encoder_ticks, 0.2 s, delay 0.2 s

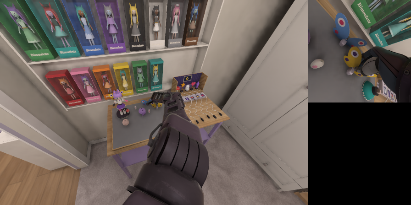R joints 18 69 -49 41 52 -30 50, 309 -703 845, -19 -12 -97, 53 -85 1, 0, tips 13 35 104, 20 46 105, 5 45 105, -8 34 52, -17 33 48. Torso joints 767. Base. Head -68 43. Camera 81 -81 1499, 27 -67 -69, -93 -38 0
2257,2830,1494,2513,2643,1701,2611,0,13,35,104,20,46,105,5,45,105,-8,34,52,-17,33,48,767,0,0,2048,1276,2541

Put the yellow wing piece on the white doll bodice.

2109,3035,1474,2759,2724,1822,2607,0,14,46,99,19,40,103,5,39,102,-8,34,49,-17,33,45,768,0,0,2048,1277,2541
